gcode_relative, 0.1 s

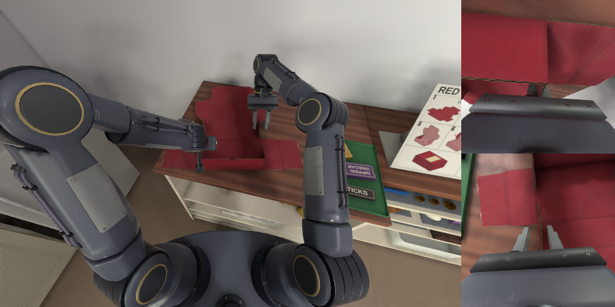R 563 -120 861, -44 0 -90, 1 100 0, 36. L 487 105 823, 52 -1 -85, 1 100 0, 2. Base. Head 0 55. Camera 45 0 1406, 57 0 -82, 0 -100 0

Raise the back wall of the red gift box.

T1 G91 G1 X0.8 Y0.0 Z-0.5
T2 G91 G1 X0.0 Y0.0 Z0.0 A0.0 B0.0 C0.0 S0.1
